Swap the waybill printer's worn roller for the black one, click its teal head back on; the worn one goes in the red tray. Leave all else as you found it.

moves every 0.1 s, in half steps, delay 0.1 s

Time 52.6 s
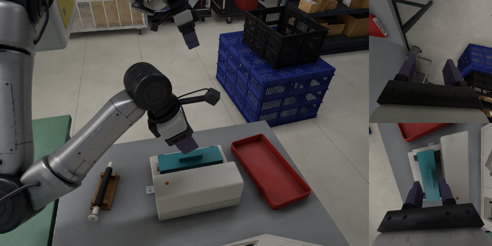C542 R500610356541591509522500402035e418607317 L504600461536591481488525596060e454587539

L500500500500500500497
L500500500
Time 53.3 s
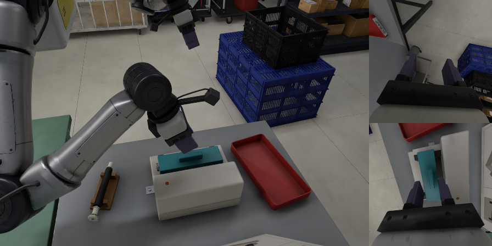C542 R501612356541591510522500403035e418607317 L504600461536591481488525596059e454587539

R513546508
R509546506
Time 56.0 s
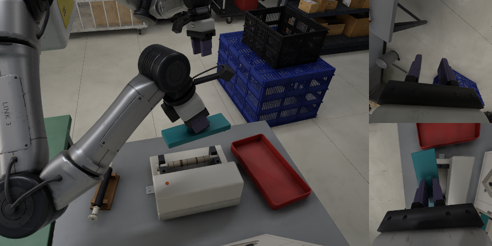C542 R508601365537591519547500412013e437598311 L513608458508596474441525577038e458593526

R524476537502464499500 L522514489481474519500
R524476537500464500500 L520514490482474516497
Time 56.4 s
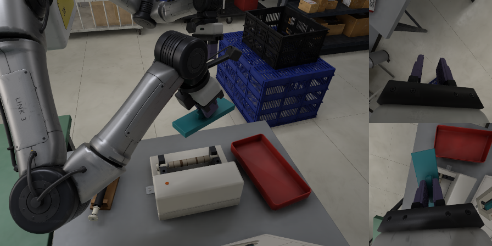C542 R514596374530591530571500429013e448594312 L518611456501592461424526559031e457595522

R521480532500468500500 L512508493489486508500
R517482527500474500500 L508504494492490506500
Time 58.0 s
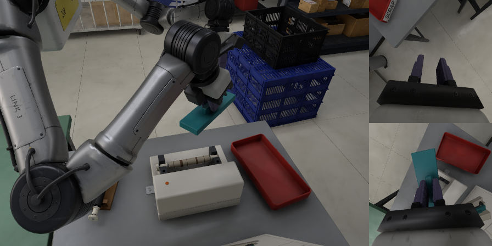C542 R510592362529590532575500434013e440591306 L524613435493590456427525564031e472597510

B507501429
B508502424
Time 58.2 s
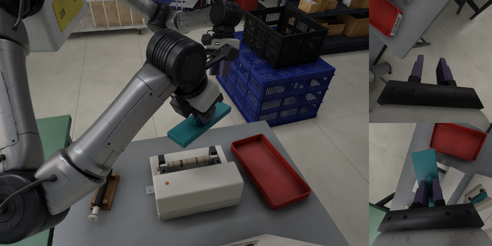C542 R504592351532590529568500426013e428591302 L525613422488590457434525571031e481597502

B509502421
B508502421
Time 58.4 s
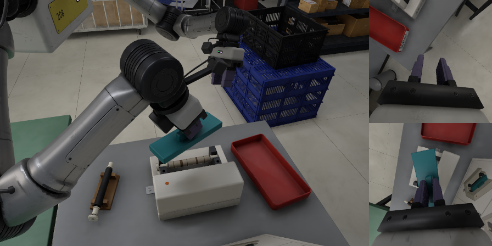C542 R495592339535590525558500419013e414591300 L525613407483590459443525578031e491597492

B508503422
B507504424
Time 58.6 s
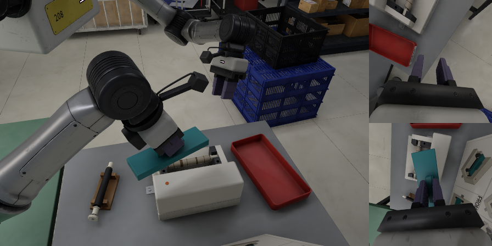C542 R485592329538590520548500413013e400591300 L522613393479590461453525585031e499597481

B506504429
B506503435
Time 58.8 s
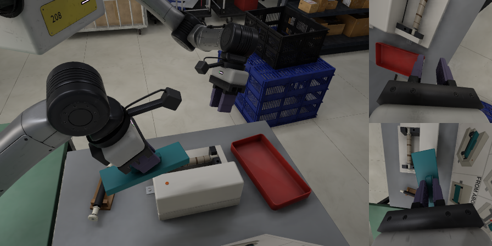C542 R477592323539590517541500409013e387591301 L520613384476590463460525588031e505597471

B505503443
B504504452
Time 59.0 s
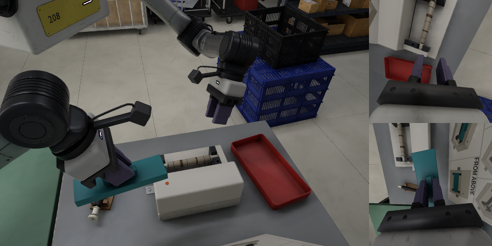C542 R468592317541590513532500405013e376591303 L516613373472590466469525592031e509597462

B503503463
B502501474
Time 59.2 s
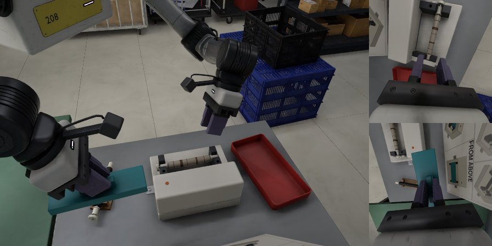C542 R460592313541590511526500403013e370591306 L512613366470590468475525593031e511597456

B501501485
hold
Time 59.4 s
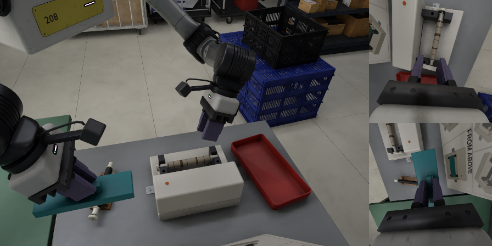C542 R457592311542590509523500403013e367591307 L510613363469590469478525594031e512597453

R501500502501500502500
hold
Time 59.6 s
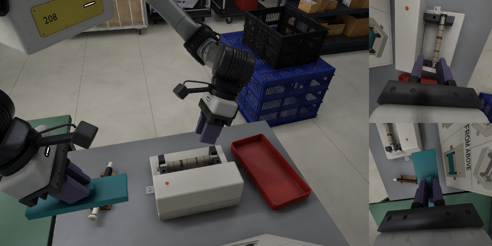C542 R456592311541591509522500402013e367591307 L510613362469590469478525594031e512597453

hold
hold
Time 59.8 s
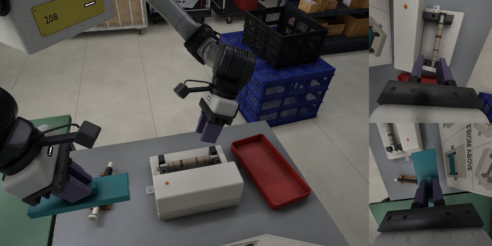C542 R457592311541591509522500402013e367591307 L510613362469590469478525594031e512597453

hold
hold
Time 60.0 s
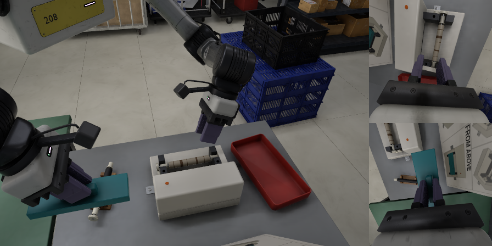C542 R457592311541591509522500402013e367591307 L510613362469590469478525594031e512597453

hold
hold
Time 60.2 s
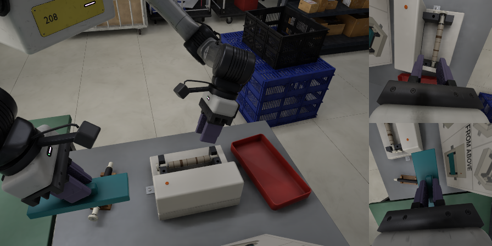C542 R457592311541591509522500402013e367591307 L510613362469590469478525594031e512597453

L489514498
L478530494
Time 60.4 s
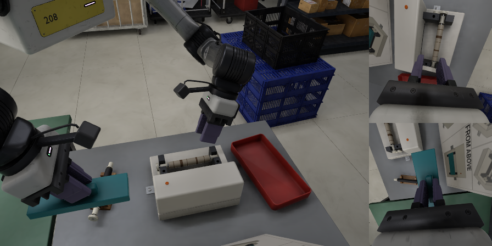C542 R457592311541591509522500402013e367591307 L509614362469590469478525594031e512597454

L468544491
L464548492
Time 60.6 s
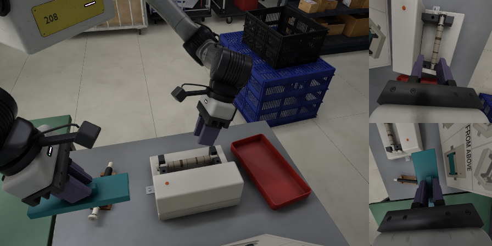C542 R457592311541591509522500402013e367591307 L507617362469590469478525594031e510599453

L465550493
L470548493
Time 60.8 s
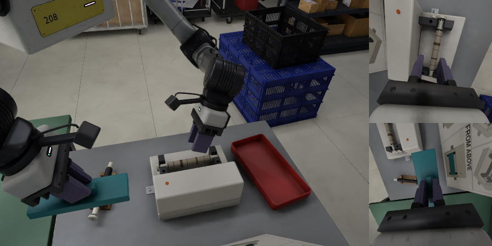C542 R457592311541591509522500402013e367591307 L502624361469590469478525594031e507602454

L481544494
L490538497
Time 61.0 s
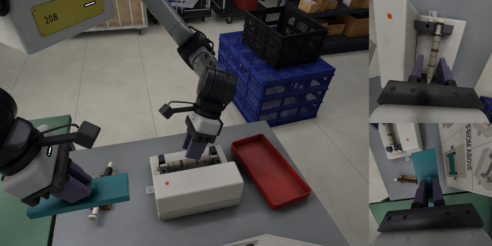C542 R457592311541591509522500402013e367591307 L500627360469590469478525594031e505604454

L496532498
L497526500
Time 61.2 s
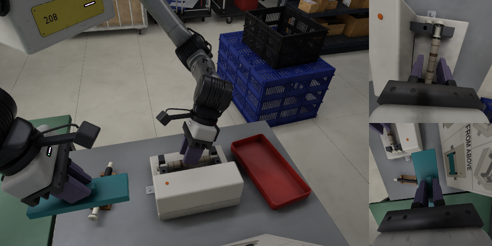C542 R457592311541591509522500402013e367591307 L499632360469590469478525594031e504605454

L500516500
hold
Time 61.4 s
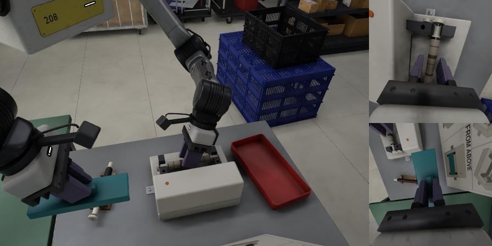C542 R457592311541591509522500402013e367591307 L499634360469590469478525594031e503605454

hold
L500498500500500500469
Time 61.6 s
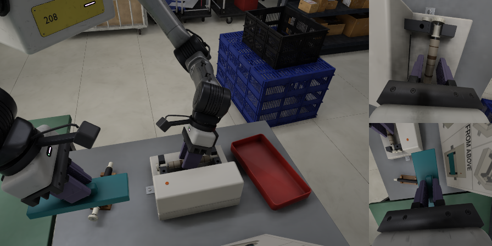C542 R457592311541591509522500402013e367591307 L499634360469590469478525594031e503605454

hold
hold
hold
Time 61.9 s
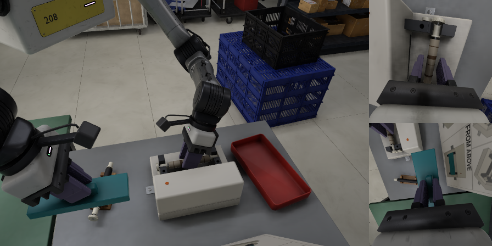C542 R457592311541591509522500402013e367591307 L499634360469590469478525594031e503605454

hold
hold
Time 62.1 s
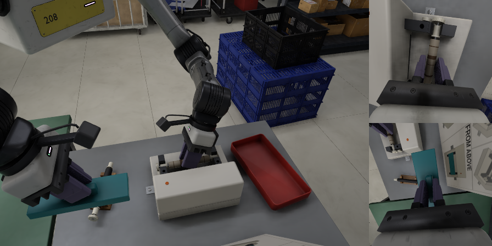C542 R457592311541591509522500402013e367591307 L499634360469590469478525594017e503605454

hold
hold
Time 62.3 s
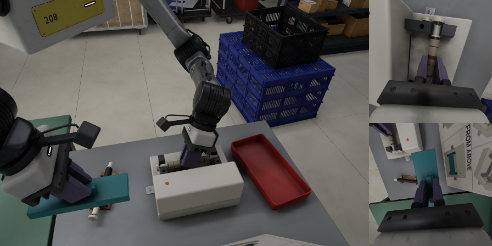C542 R457592311541591509522500402013e367591307 L499634360469590469478525594016e503605454

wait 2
L500482500
L500460500
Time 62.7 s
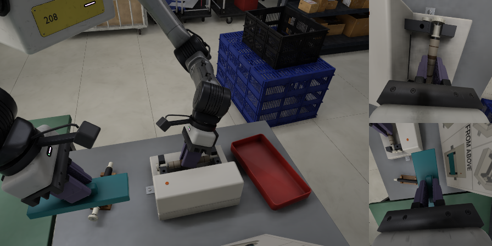C542 R457592311541591509522500402013e367591307 L499633360469590469478525594016e504605454

L502444499
L504436499500498500500
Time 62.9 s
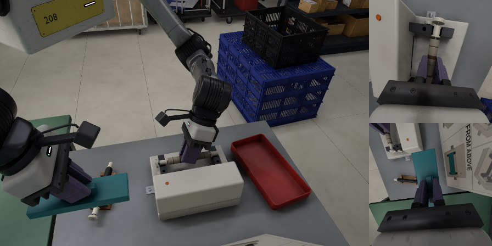C542 R457592311541591509522500402013e367591307 L499627360469590469478526594016e505603454

L514434502500490500500
L525440507501480502500
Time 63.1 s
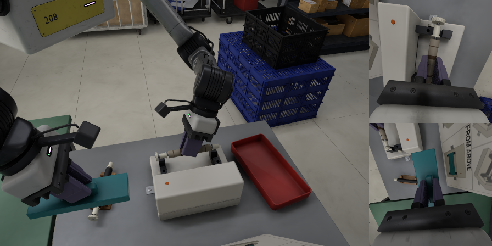C542 R457592311541591509522500402013e367591307 L500620360470590467475526593016e507601453

L536466508504470502500
L543490508504466502500
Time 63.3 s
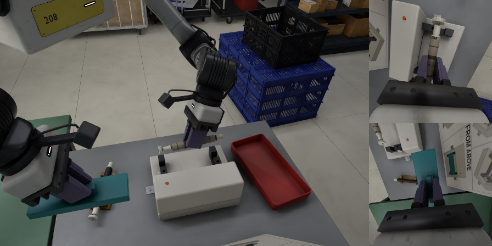C542 R457592311541591509522500402013e367591307 L505615361474590465462524590016e509600454

L546502508504464502500
L544504510504464502500
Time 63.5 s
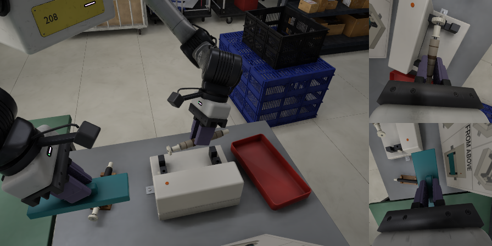C542 R457592311541591509522500402013e367591307 L509615362477590464453523586016e509600455

L544504510504462502500e496508511
L547504510504462502500
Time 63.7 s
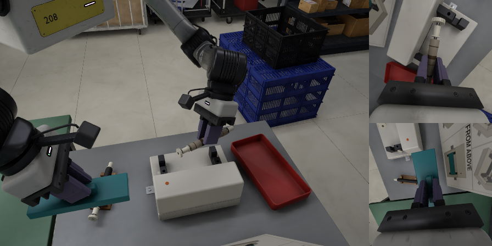C542 R457592311541591509522500402013e367591307 L514616363481591462442521579016e509601456

L547504510502464503500
L547504510502464503500
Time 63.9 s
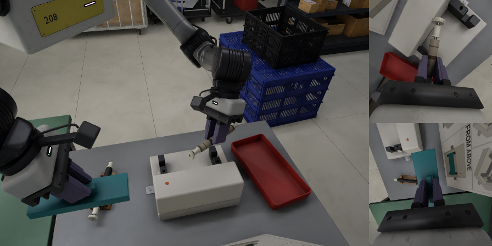C542 R457592311541591509522500402013e367591307 L520616364486591460429519568016e509601457

L546504511504462505500
L544504510502464503500
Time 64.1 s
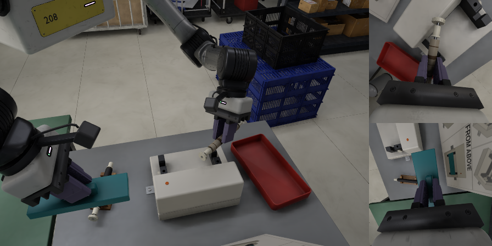C542 R457592311541591509522500402013e367591307 L524617365489591460422517560016e509602458

L544502510502464503500
L546502511502464503500
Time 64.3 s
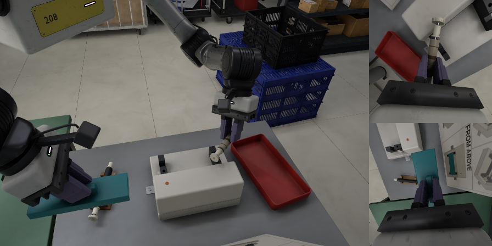C542 R457592311541591509522500402013e367591307 L530617366495591460413515546016e509602459

L547502510502462503500
L546504511502464503500
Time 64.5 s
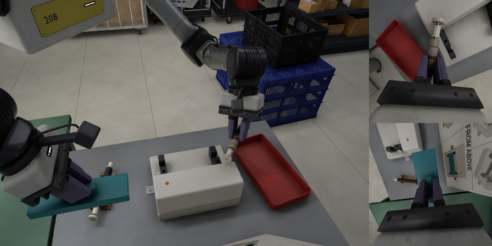C542 R457592311541591509522500402013e367591307 L535618368499592460407514534016e509602459

L544502510501464504500
L546502511501464504500
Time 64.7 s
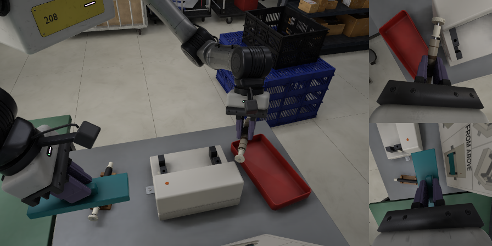C542 R457592311541591509522500402013e367591307 L539618368502592460404512524016e509601459

L546502511501462504500
L544502510501464504500
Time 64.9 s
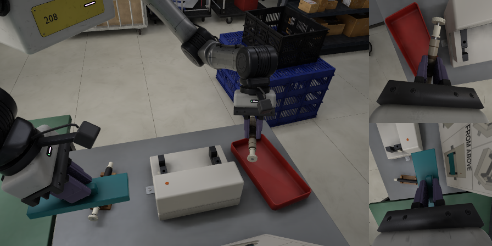C542 R457592311541591509522500402013e367591307 L545618370506592462401510507016e510601459

L540502508501468504500
L536502508500472503500
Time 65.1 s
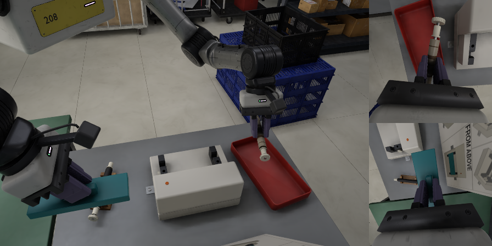C542 R457592311541591509522500402013e367591307 L548618371508592462400508498016e510601458

L528502507500478503500
L516502505500486503500
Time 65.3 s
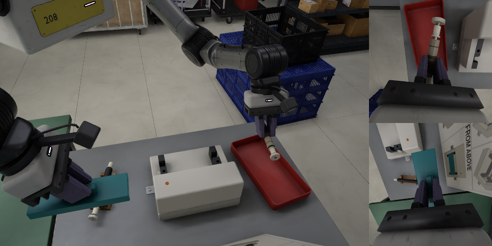C542 R457592311541591509522500402013e367591307 L551619372511592463401507488016e510600458

L508500501500494500500
hold
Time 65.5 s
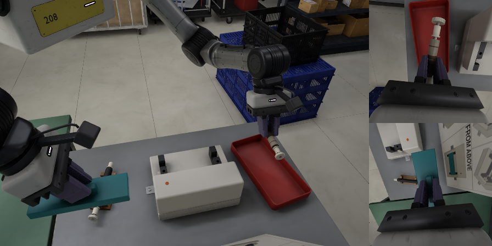C542 R457592311541591509522500402013e367591307 L552619372512592463401507487016e510600457

hold
hold
L500514490
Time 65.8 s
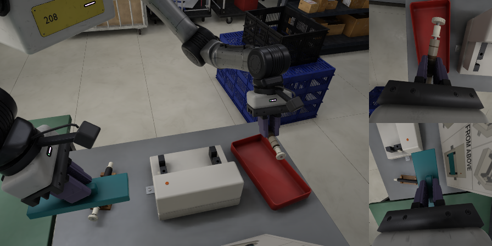C542 R457592311541591509522500402013e367591307 L552619372512592463401507487016e510600457

L503528478
L506544464
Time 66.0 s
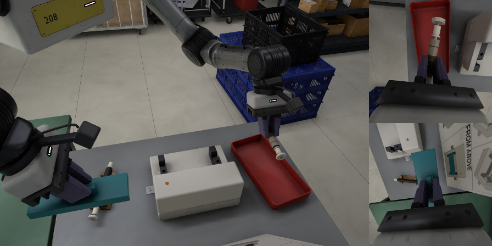C542 R457592311541591509522500402013e367591307 L552622369511592463401507487016e510600456

L505552456
L506558461
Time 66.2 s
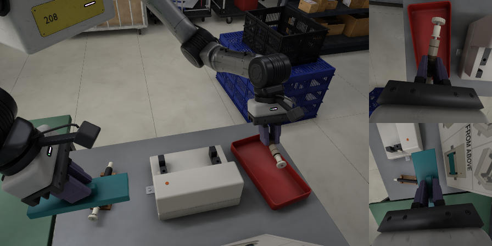C542 R457592311541591509522500402013e367591307 L553626366511592463401507487016e508600452

L505556469499502498500
L503552483
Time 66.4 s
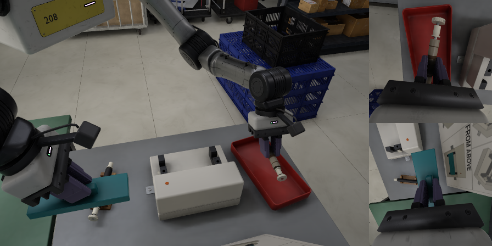C542 R457592311541591509522500402013e367591307 L554634361511592463401507488016e507599448

L501548494
L500538500
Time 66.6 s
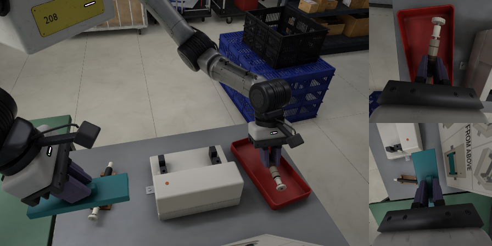C542 R457592311541591509522500402013e367591307 L554639361511592463401507488016e506600447

L500524500500500500514
L500512500
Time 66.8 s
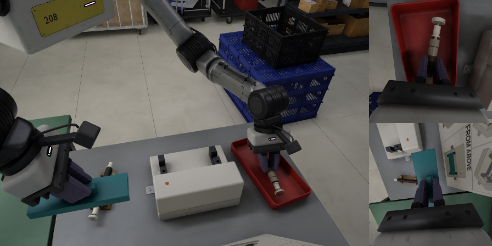C542 R457592311541591509522500402013e367591307 L554641361511592463401507488016e505600447

hold
hold
